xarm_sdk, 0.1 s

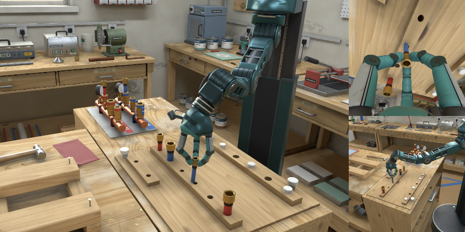R 713 6 108, 0 0 -100, -80 59 1, 13, tips 0 -15 151, 12 7 151, -13 8 153. Base. Camera 1510 379 594, -81 -46 -37, -50 87 3
arm.set_servo_cartesian([713.5, 6.5, 107.7, 179.7, 0.0, -126.5])
arm.set_gripper_position(76)
arm.move_thumb(0.0, -15.3, 150.6)
arm.move_index(12.2, 7.0, 151.5)
arm.move_middle(-13.3, 7.7, 152.5)
base.move(0.0, 0.0, 0.0)

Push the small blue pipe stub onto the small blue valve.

arm.set_servo_cartesian([710.1, -30.5, 128.6, 180.1, -0.3, -130.0])
arm.set_gripper_position(198)
arm.move_thumb(0.0, 14.7, 130.6)
arm.move_index(-25.6, -14.8, 114.6)
arm.move_middle(27.7, -16.3, 112.5)
